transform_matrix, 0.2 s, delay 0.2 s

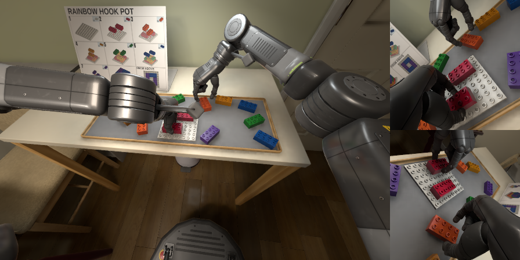R 613 24 861, 1 0 -100, -37 93 0, 25, tips 15 19 124, 15 75 126, 7 43 74, -10 41 66, -21 39 59. L 464 120 860, 1 3 -100, -100 4 -1, 15, tips 15 -26 124, 15 -67 125, 7 -45 62, -10 -42 56, -22 -42 51. Base. Head 6 39. Camera 199 10 1198, 60 8 -80, 11 -99 -3
right matrix: -0.931 -0.366 0.005 0.613 -0.366 0.931 -0.001 0.024 -0.005 -0.003 -1.000 0.861; gripper: 0.025; thumb: 0.015 0.019 0.124; index: 0.015 0.075 0.126; middle: 0.007 0.043 0.074; ring: -0.010 0.041 0.066; little: -0.021 0.039 0.059
left matrix: -0.036 -0.999 0.012 0.464 -0.999 0.037 0.031 0.120 -0.032 -0.010 -0.999 0.860; gripper: 0.015; thumb: 0.015 -0.026 0.124; index: 0.015 -0.067 0.125; middle: 0.007 -0.045 0.062; ring: -0.010 -0.042 0.056; little: -0.022 -0.042 0.051
base: 0.000 0.000 0.000
head: 0.109 0.679

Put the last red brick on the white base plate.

right matrix: -0.931 -0.365 0.006 0.613 -0.365 0.931 -0.001 0.025 -0.005 -0.003 -1.000 0.851; middle: 0.007 0.044 0.073
left matrix: -0.036 -0.999 0.009 0.463 -0.999 0.036 0.038 0.121 -0.038 -0.008 -0.999 0.855; gripper: 0.000; thumb: 0.016 -0.043 0.119; index: 0.017 -0.050 0.121; little: -0.021 -0.041 0.052
head: 0.109 0.677
